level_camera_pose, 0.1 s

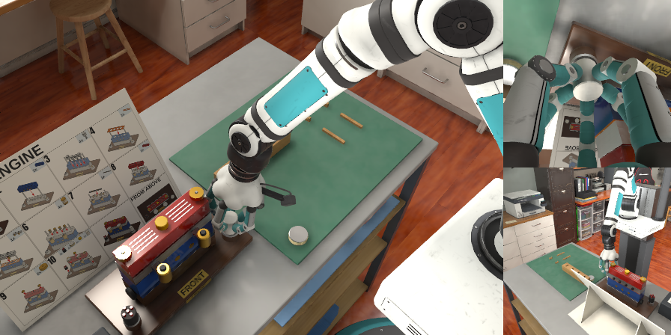R -35 869 562, -18 98 -6, -94 -19 -29, 30, tips 0 -22 146, 21 -6 147, 14 19 147, -14 19 146, -21 -7 146. Base. Camera 951, 1 78 63, 100 -1 0
R491717391482598494406481471030t500500500i500500500m500500500r500500500l500500500 B500500500

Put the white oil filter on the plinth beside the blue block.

R491717391481598494406481471033t500498500i501500500m500501500r498501500l499500500
